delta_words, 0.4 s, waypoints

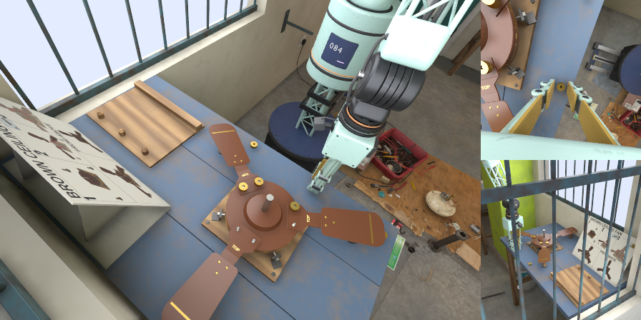R 295 582 368, 0 100 0, 45 0 89, 36. Camera 610, 10 81 58, 99 -12 0

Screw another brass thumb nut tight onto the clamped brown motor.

R tipaway 0 close 36
